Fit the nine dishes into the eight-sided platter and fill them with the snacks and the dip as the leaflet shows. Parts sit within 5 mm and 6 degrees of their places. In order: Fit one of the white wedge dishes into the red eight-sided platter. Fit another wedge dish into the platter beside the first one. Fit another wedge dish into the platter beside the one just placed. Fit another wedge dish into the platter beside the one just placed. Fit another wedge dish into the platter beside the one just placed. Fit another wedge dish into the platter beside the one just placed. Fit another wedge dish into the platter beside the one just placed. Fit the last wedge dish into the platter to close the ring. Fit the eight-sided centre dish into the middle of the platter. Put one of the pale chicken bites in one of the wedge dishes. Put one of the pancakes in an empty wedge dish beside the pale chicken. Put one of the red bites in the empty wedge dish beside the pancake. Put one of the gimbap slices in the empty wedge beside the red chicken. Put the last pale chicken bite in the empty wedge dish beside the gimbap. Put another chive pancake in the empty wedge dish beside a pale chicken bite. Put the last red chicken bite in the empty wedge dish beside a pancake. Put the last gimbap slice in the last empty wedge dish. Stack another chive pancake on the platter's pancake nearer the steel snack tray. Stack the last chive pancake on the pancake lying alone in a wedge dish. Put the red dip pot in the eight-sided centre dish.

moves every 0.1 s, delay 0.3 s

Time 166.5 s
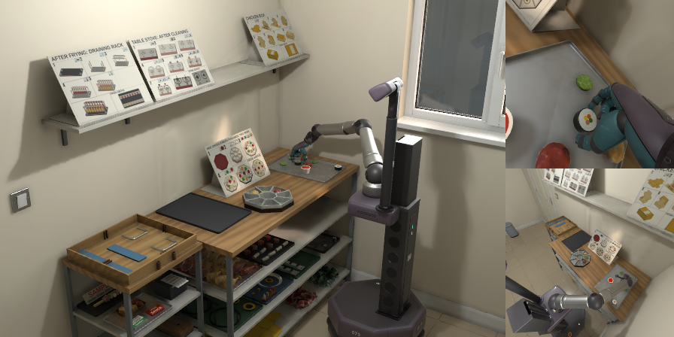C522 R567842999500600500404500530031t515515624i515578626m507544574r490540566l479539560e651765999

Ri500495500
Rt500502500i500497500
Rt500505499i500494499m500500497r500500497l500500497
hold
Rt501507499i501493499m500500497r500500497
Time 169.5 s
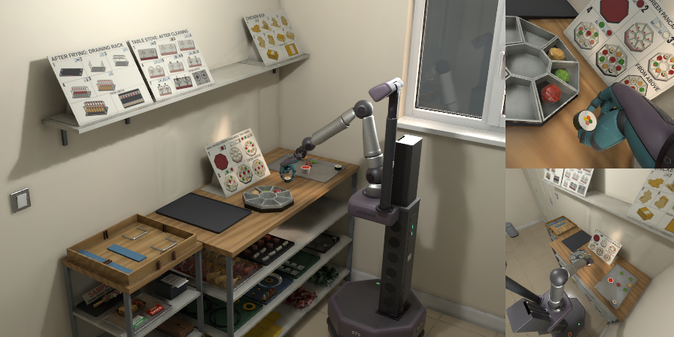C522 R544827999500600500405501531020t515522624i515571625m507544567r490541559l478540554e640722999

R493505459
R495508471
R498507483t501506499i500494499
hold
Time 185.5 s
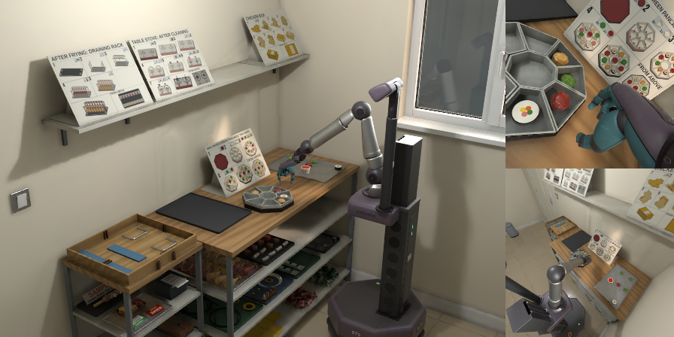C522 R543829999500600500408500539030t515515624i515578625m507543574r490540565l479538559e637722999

R518499583501510500500
R517499583501509500500
R517499583500509500500e506516542
R517500583500509500500e506519543
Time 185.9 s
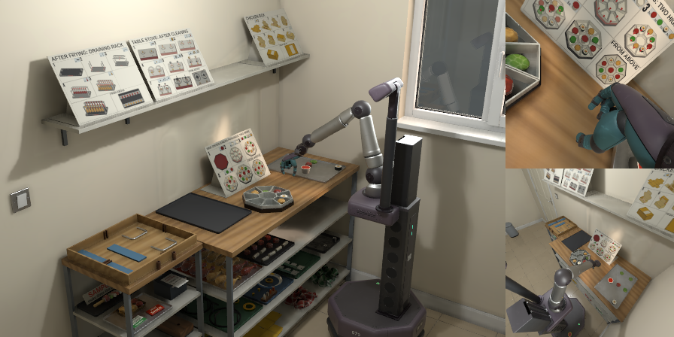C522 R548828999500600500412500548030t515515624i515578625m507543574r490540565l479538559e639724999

R513499583500510501500
R508499583501510501500
R500499583501510500500
R492500581501509500500
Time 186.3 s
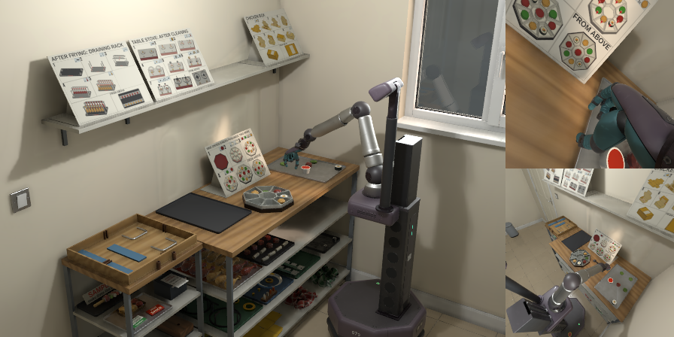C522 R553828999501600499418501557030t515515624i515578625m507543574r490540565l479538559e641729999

R484500575501508500500
R479501567501508500500
R478503556501507500500
R480507545501506500500
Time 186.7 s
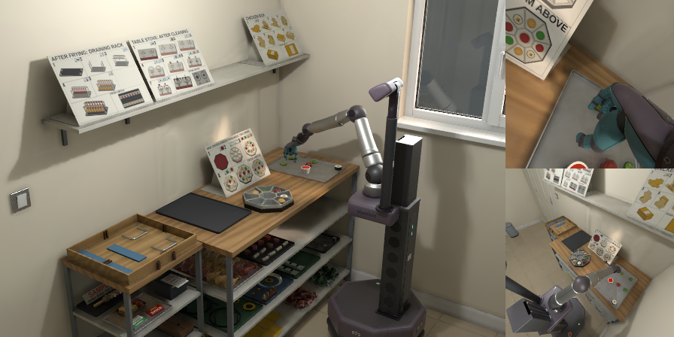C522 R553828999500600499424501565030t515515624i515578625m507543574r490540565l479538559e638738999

R485512531
R490515519501503501500
R496512509
R499507503
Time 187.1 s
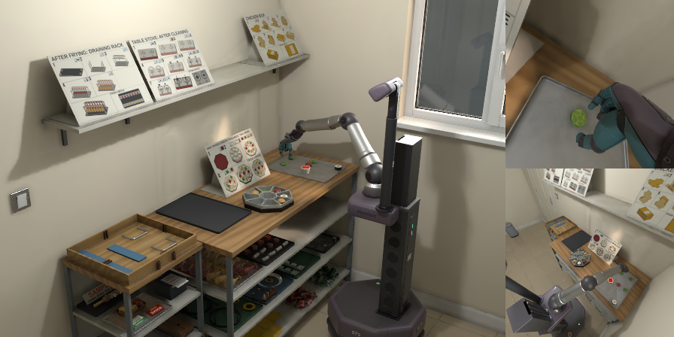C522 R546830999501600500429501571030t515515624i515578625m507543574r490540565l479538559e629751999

hold
R500501499500500500500
hold
hold
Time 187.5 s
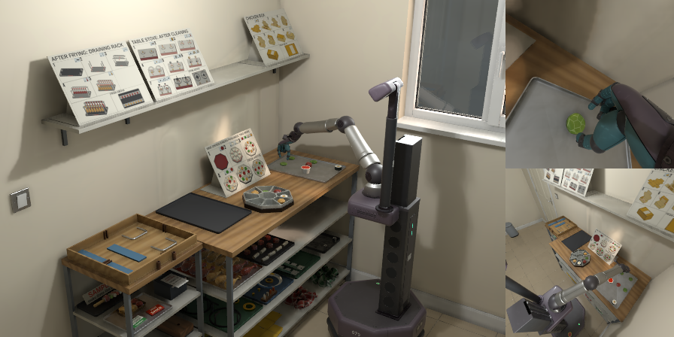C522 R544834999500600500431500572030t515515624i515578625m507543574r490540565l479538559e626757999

hold
hold
hold
R500498498
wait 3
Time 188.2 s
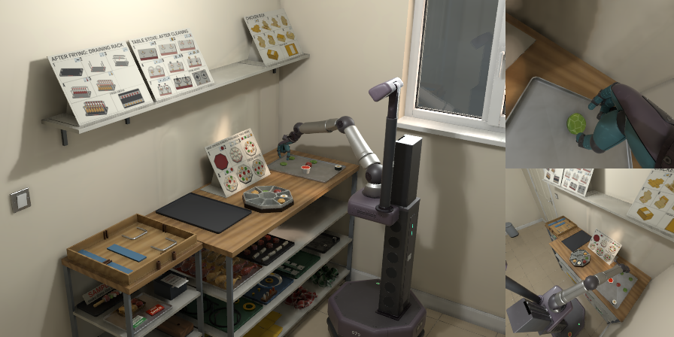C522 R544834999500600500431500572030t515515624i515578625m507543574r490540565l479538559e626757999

hold
R501506500t500497500i500503500
R501513500
R501521500t500498500
R501522499
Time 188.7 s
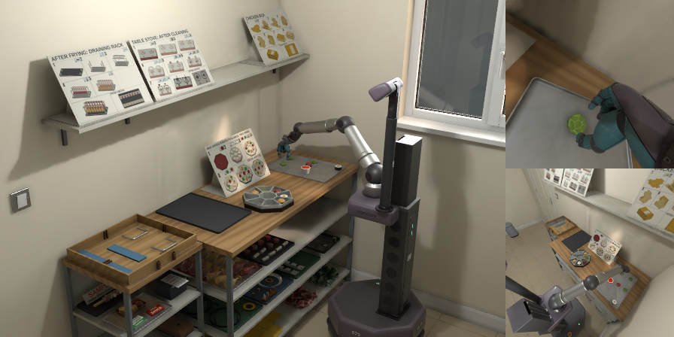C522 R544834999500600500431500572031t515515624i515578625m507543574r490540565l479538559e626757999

R501520499
R501515499
R501510499
hold
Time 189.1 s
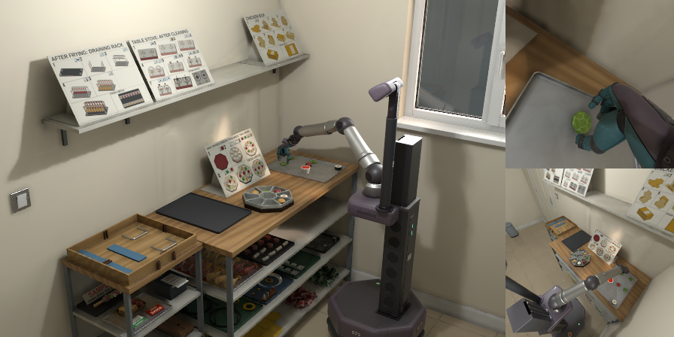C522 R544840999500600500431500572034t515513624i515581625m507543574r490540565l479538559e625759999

hold
hold
Rt500506500i500495500
hold
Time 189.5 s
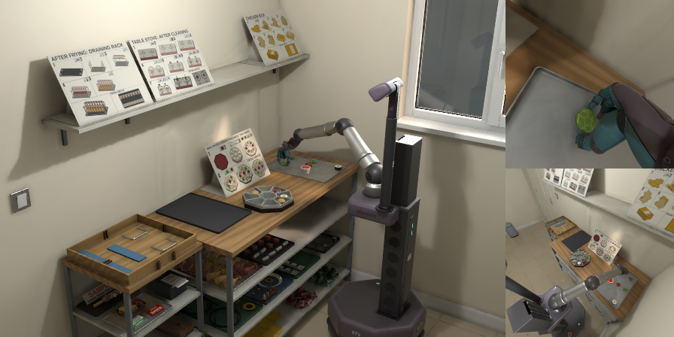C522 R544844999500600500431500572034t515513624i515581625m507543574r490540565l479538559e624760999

Ri500495500
Rt500504500i500495500
Rt500504500i500495500
Rt500504500i500495500
Rt500501500i500499500
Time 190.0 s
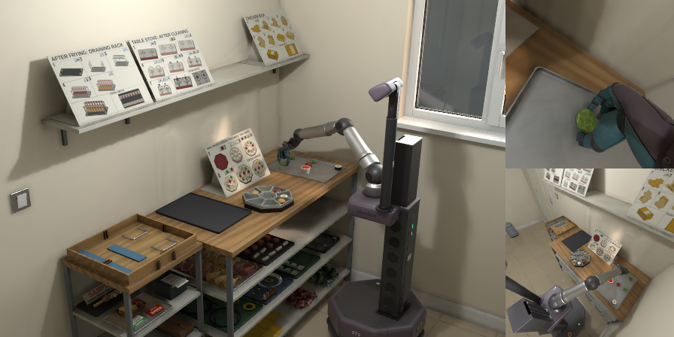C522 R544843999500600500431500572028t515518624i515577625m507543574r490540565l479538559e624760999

Rt500505499i501495499m499500499r500501499l500501499
Rm500500497r500500497l500501498
Rt500507499i501493499l501500497
R501498500m500500497r500500497l501500497
R501489500m500500497r500500497
R501478498m500500497l500501498
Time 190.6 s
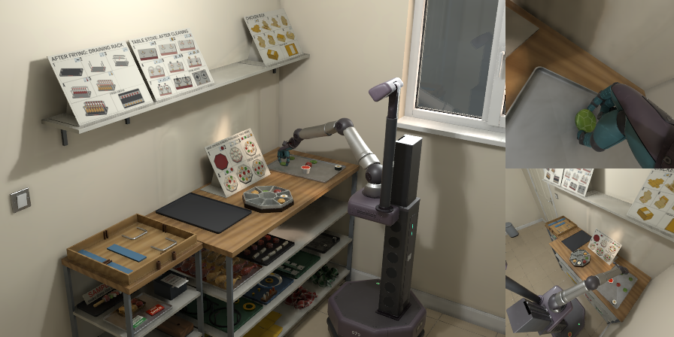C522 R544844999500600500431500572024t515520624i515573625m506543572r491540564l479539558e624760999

R504464492
R508459481500501500500t501505499m500501498r499501499l500501499
R517466462500502500500
R524478443500503500500
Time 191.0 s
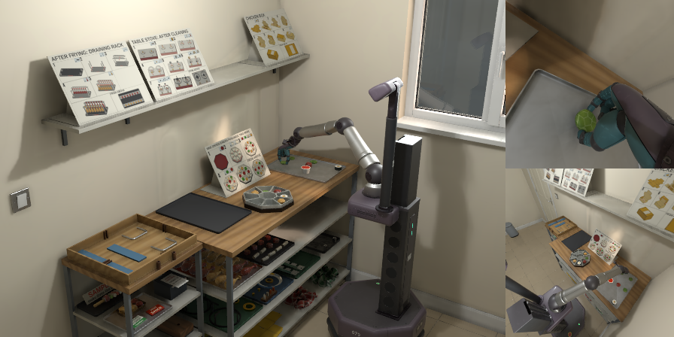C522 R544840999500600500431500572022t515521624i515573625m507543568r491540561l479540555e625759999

R526489428499503500500r500501499l500500499e520447453
R523495420499503500500
R514498418499503500500
R505499416
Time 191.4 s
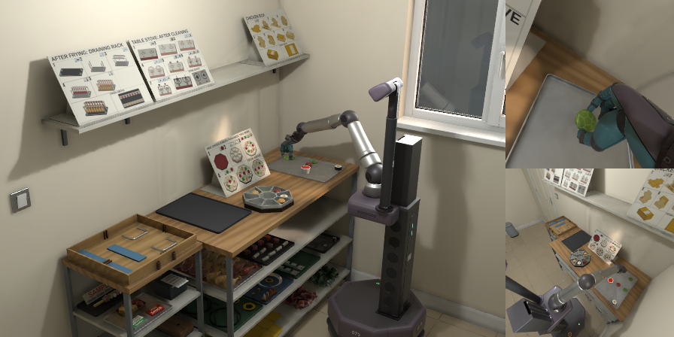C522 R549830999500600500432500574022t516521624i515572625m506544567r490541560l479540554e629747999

R494500416500503500500
R487499417500503499500
R482499418500503499500
R479498419499503500500
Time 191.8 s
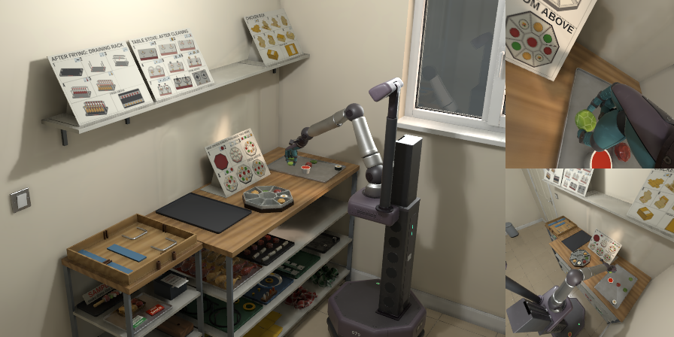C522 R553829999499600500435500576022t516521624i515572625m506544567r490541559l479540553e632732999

R478499419499503500500
R477499419500503500500e492495457
R477499419500503500500
R477499419500503500500
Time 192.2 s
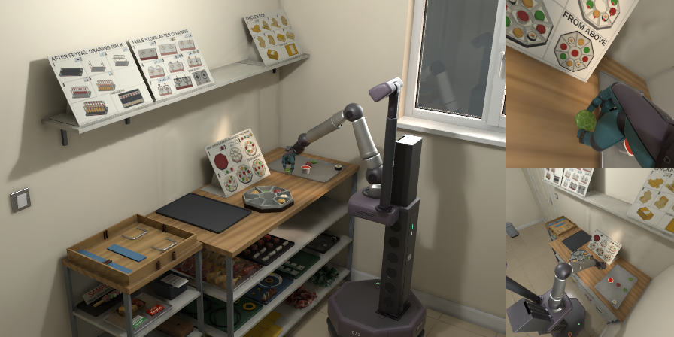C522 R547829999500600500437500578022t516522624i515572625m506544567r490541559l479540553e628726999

R477499419500503500500
R477499419500503500500
R477499420500503500500t500505499
R477499420499503500500
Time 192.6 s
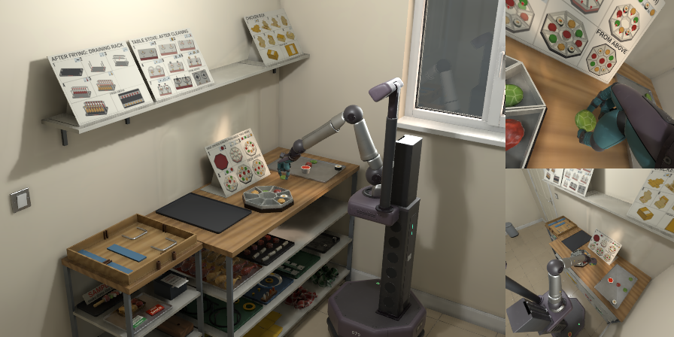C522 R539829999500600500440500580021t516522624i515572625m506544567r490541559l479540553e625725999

R477499420499503500500
R477498420500503500500
R479499424500503500500
R481499430
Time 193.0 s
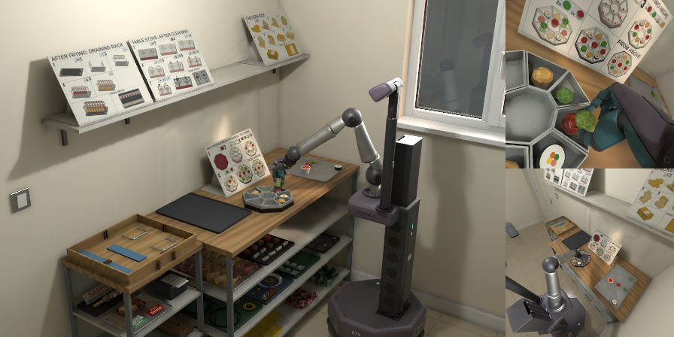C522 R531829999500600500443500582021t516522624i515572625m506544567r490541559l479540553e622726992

R484501440499502500500
R487502450
R490506462500501500500
R493508473500501500500
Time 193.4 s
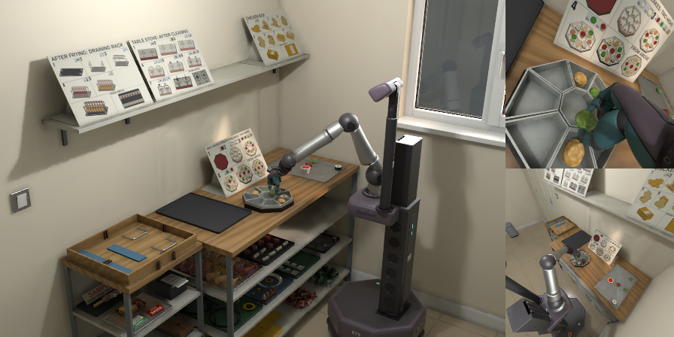C522 R524829996500600500446500584021t516522624i515572625m506544567r490541559l479540553e617729983

R497508484
R499504493
hold
hold
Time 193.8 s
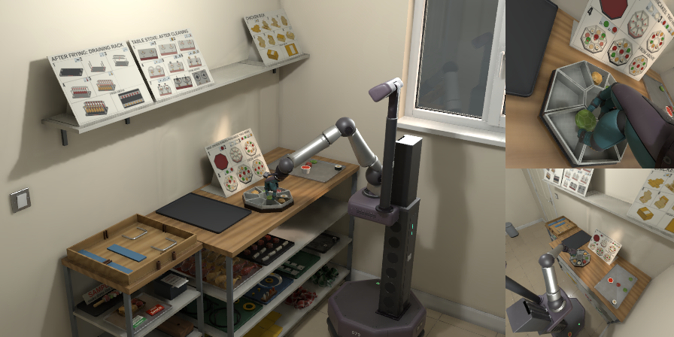C522 R520831983500600500447500585021t516522624i515572625m506544567r490541559l479540553e613733978

hold
hold
hold
R502499501
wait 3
R501507501500502500500
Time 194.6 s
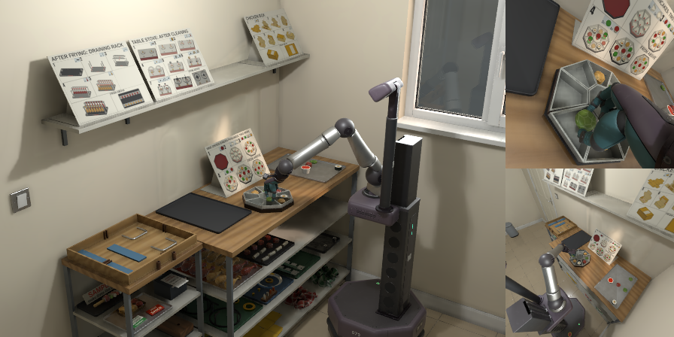C522 R520832982500600500447500585021t516522624i515572625m506544567r490541559l479540553e612734977

R500514501500503500500
R500519501500503500500
R501517500500502501500
R502511500
R502505500
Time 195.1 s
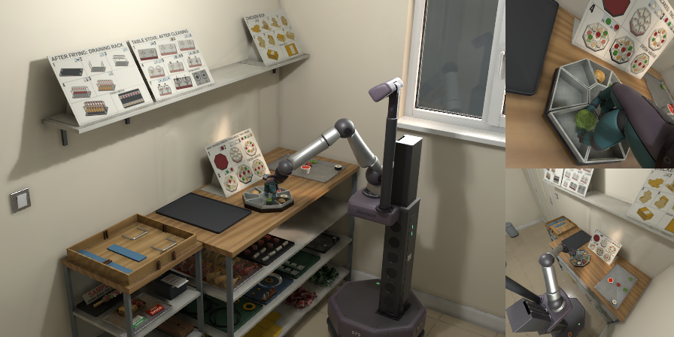C522 R520834982500600500448501585021t516522624i515572625m506544567r490541559l479540553e611735976

hold
hold
hold
R501498501t499503500
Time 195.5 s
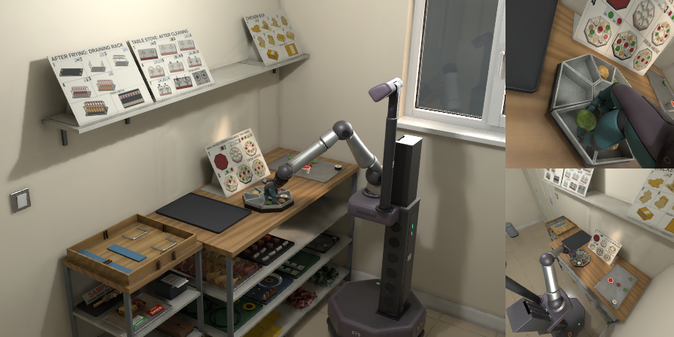C522 R520838982500600500450500586021t516522624i515572625m506544567r490541559l479540553e609737975

R501497501t500501500i500499500
R501495501t500499500i500501500
R501493500t500497500i500504500e500499504
R502485501t500496500i500504500
R503477505
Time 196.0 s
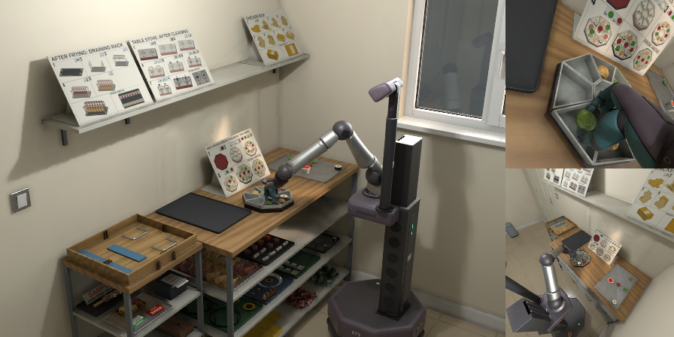C522 R520838982500600500450500586021t515522624i515572625m506544567r490541559l479540553e609737975

R509473519m500499503r500500502l500500502
R517476537i500501500m500499505r500499505
R526484557t500499500i500501500m500500505
R531491570500499500500m500500504r500499504l500500502
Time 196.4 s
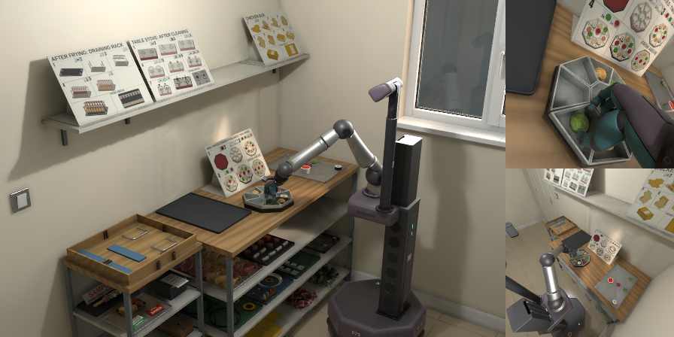C522 R520835983499600500450500586027t515518624i515576625m506544567r490541559l479540553e610735976

R534496577m500500503
R535499579500498500500r500500502l500500502
R536500580t500499500l500500502
R536500580
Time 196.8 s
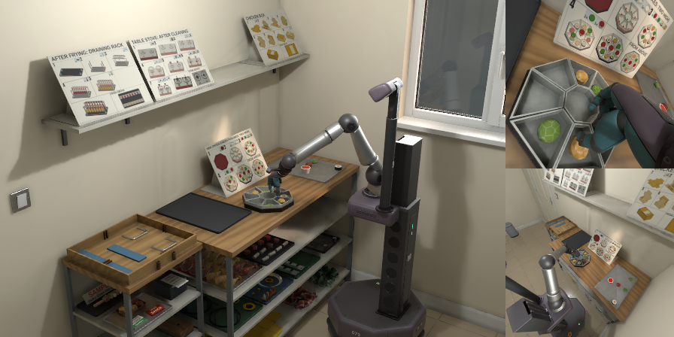C522 R526829998499600500449500586028t515517624i515577625m506544572r490540564l478540556e618729983

R536499580501499500500
R536499580
R536499580500499500500l501499501
R536499581500499500500
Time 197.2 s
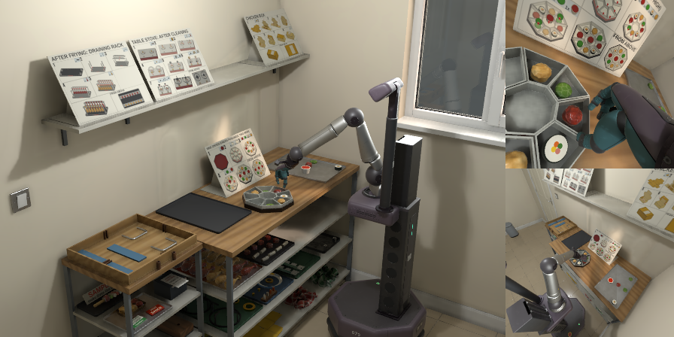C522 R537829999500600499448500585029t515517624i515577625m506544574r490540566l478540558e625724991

R536499580500498500500
R536499580
R536499581
R536499581501499500500
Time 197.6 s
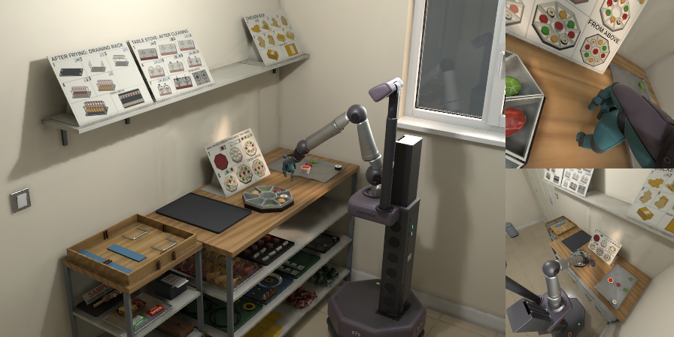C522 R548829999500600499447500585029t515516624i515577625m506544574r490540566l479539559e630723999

R536500581
R535499581500498501500
R536499581
R536499580e524514556
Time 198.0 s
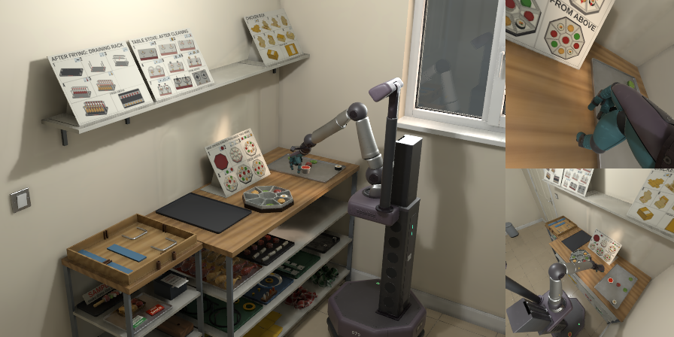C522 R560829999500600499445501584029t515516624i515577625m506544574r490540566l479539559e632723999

R535499576501499500500e525517553
R532500570501499500500e524519549
R528503560e520519542
R523507550e515519536
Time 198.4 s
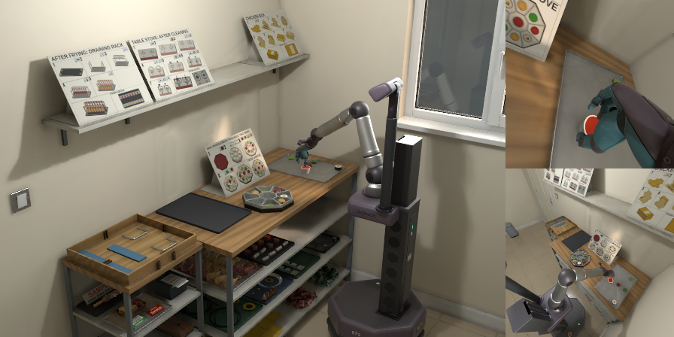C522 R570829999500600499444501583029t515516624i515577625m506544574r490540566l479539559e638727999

R516513535e509517528
R510516522e503514521
R505513510e500509512
Re499504506
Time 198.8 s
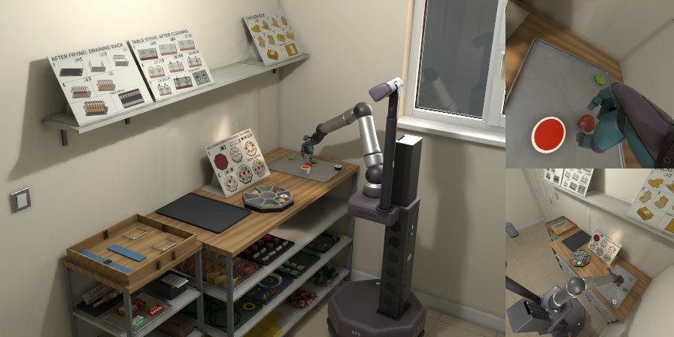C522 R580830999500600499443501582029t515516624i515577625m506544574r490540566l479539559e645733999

hold
R501500499
hold
hold
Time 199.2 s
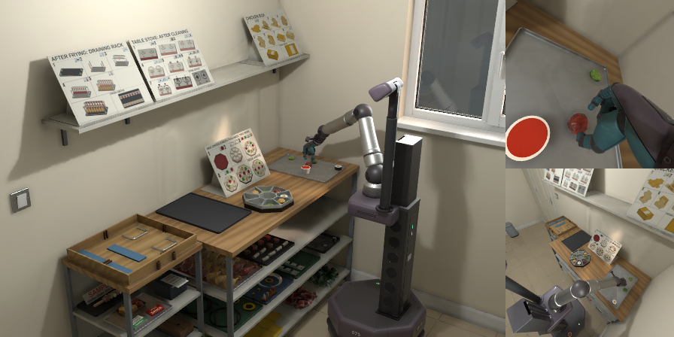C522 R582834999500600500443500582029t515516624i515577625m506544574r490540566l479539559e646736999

hold
hold
hold
R500499498500499500500
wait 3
R501507499t500496500i500504500
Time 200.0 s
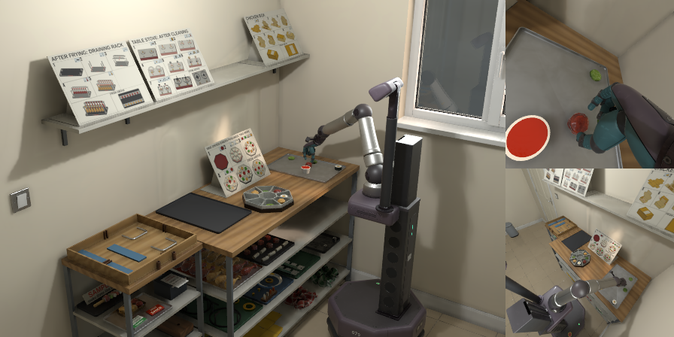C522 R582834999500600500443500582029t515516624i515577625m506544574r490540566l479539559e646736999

R502515499
R502520499
R501518499
R501512499
hold
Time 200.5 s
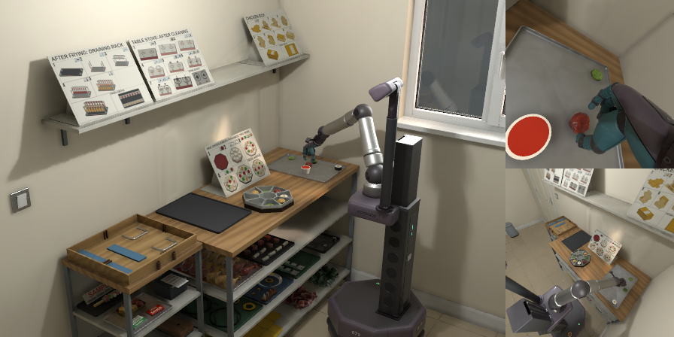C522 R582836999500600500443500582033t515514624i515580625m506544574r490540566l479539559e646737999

hold
hold
hold
Rt500506500i500495500
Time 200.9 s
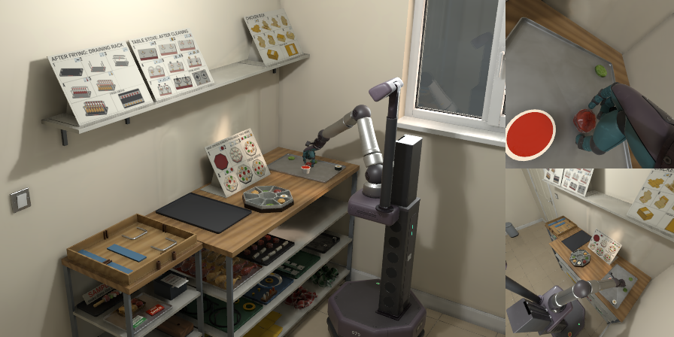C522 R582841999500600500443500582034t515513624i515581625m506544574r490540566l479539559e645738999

hold
Ri500495500
Rt500504500i500495500
Rt500503500
Rt500503500i500496500
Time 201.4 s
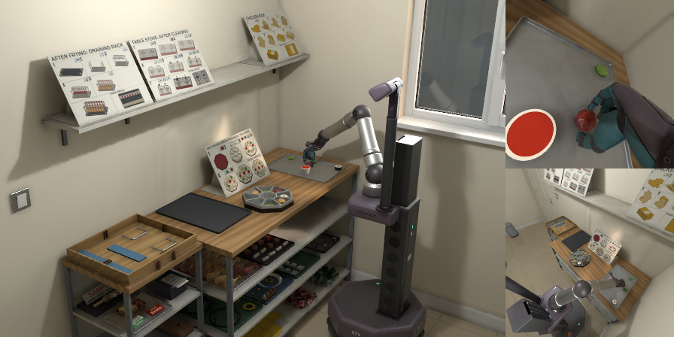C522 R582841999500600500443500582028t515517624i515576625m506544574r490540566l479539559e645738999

Rt500501500i500498500
Rt500505499i500495499m500500498r500500498l500500498
Rm500500497r500500497
Rt500506499i501494499m500500497l500500497
R500494499m500500497r500500497
R500484499m500500497r500500497l501501498
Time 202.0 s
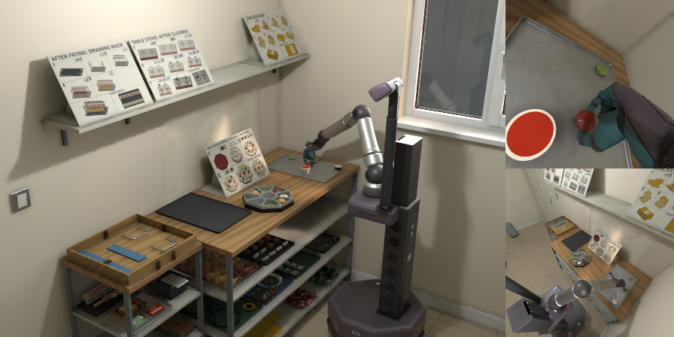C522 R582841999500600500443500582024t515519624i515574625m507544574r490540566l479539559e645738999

R498471495500498500500m500500497l500501498
R495461488500495500500m500500497r500501498
R487462473500490500500
R476472455500485500500
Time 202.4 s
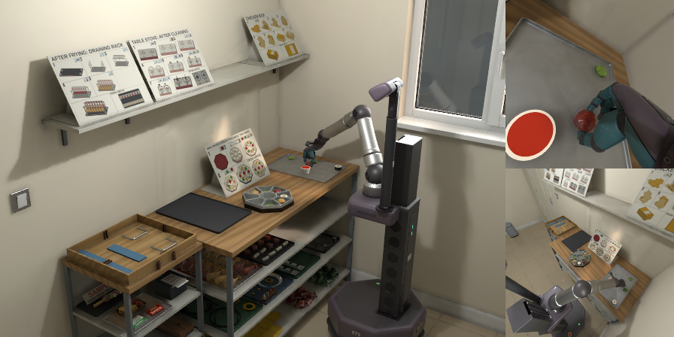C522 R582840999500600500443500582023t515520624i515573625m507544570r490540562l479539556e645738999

R466484439500481500500t501505500r500501499l500500499
R461493430500479500500
R460497426500479500500
R460499425500478501500
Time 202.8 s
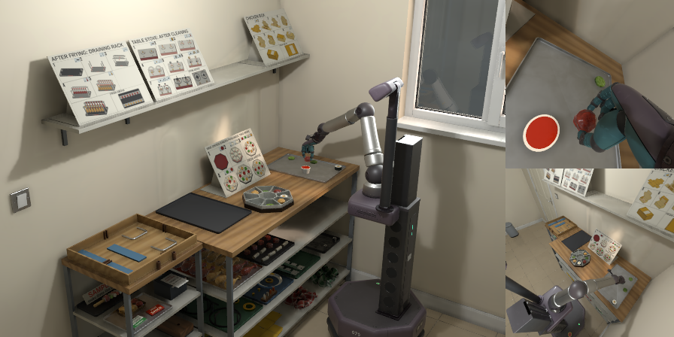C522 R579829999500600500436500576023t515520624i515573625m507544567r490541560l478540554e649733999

R460499425500478501500
R460499426500478500500
R460499426499478500500
R460499426499478500500
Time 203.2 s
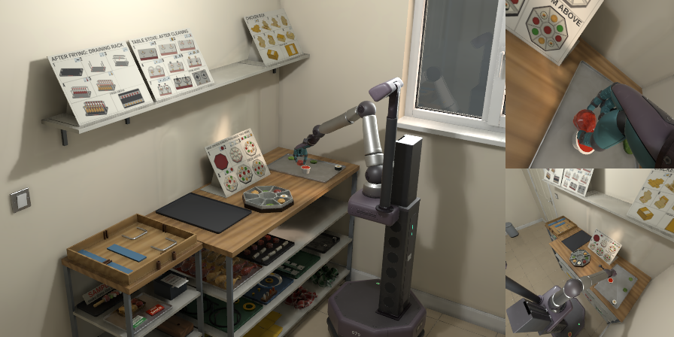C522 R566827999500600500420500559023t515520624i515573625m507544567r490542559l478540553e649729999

R460499426499478500500
R460499426500478500500
R460499426500478500500
R460499426500479501500
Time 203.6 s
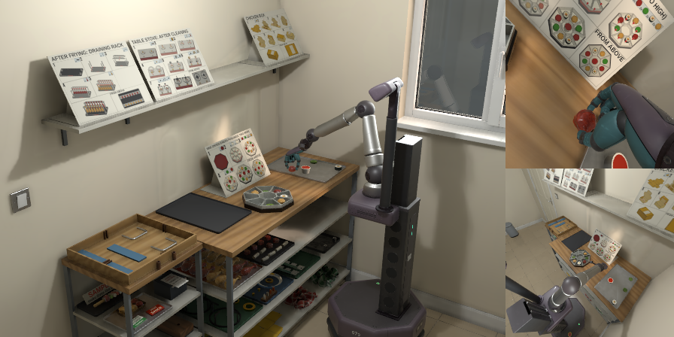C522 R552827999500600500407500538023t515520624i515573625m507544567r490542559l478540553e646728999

R460499426500479501500
R460499426499478500500
R460499426500478500500
R460499426500478500500
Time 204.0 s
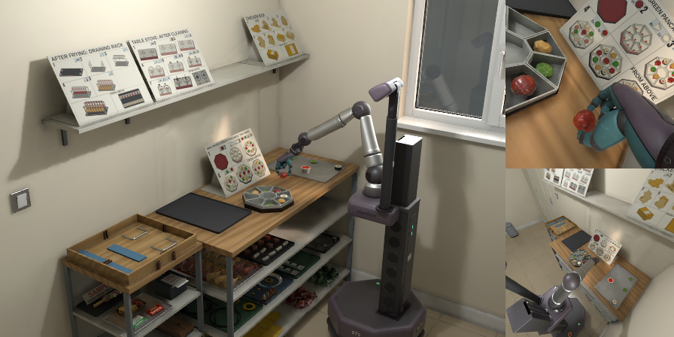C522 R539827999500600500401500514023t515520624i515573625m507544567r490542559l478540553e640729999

R460499426500479501500e462518502
R461499427499479501500e459522502
R462499430499479501500
R465499434500480500500
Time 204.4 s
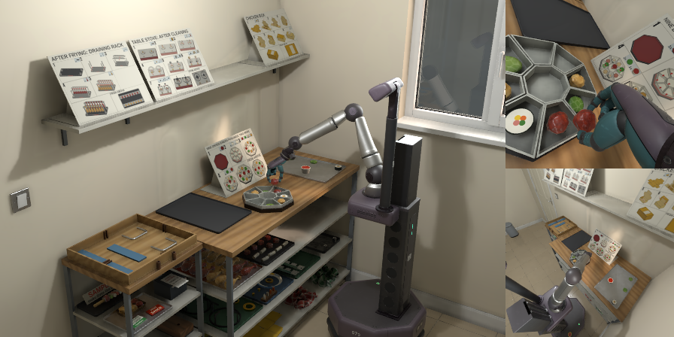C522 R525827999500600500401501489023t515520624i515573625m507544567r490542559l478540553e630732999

R469500441500483501500
R473501449500486500500
R479504460500489501500
R485507470499492501500
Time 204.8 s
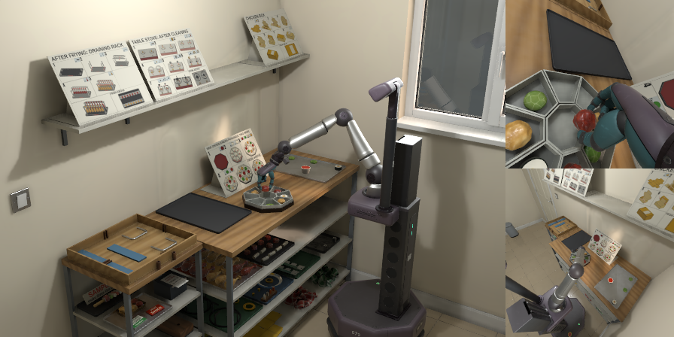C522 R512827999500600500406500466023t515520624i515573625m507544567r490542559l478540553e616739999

R491508481499495501500
R496505490
hold
hold
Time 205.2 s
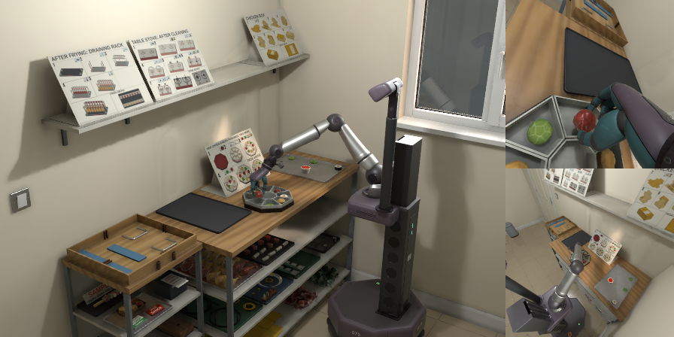C522 R504828989500600500411500454023t515520624i515573625m507544567r490542559l478540553e606745999

hold
hold
hold
R502499501
hold
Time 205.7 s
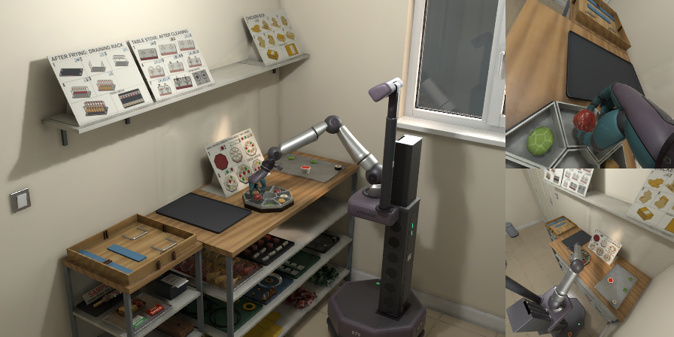C522 R503830986500600500412500452023t515520624i515573625m507544567r490542559l478540553e604747999

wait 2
R503505501500502500500t502505499
R504512502501504500500
R504518502501505500500
R502520501501505500500
R502518500500504500500
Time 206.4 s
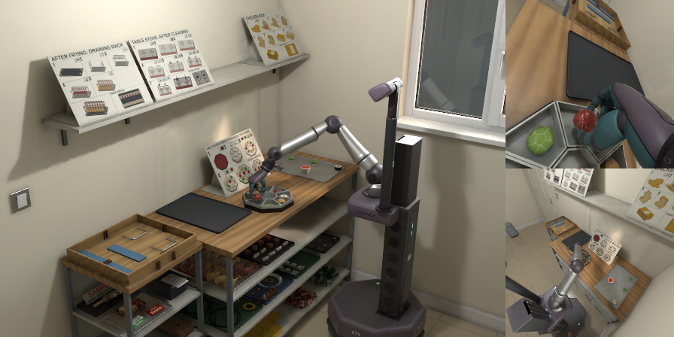C522 R503830987500600500412499452023t515520624i515573625m507544567r490542559l478540553e604747999

R501514500
R501508500
hold
Rt499505499
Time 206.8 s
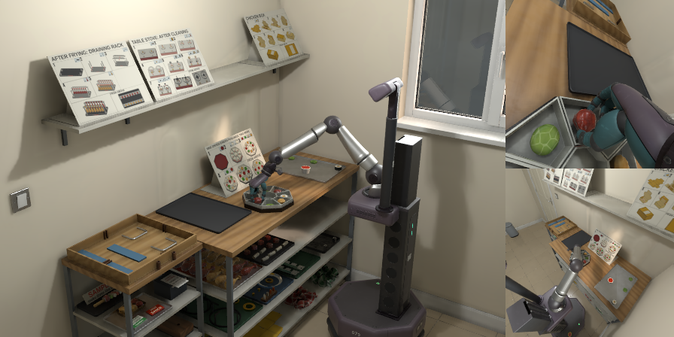C522 R504837987500600500410500457023t517520624i515573625m507544567r490542559l478540553e603747999

hold
R502499501
hold
Rt500503500i500498500
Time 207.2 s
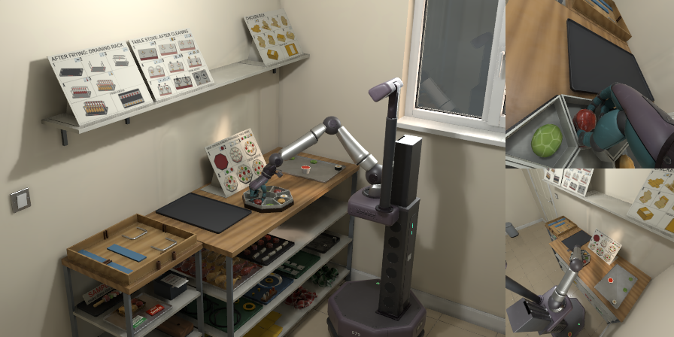C522 R503839987500600500409500458023t516520624i515573625m507544567r490542559l478540553e602747999

R501498500t501500500i500499500
R501497500t500498500i500502500
Rt500496500i500504500
R502491500i500503500
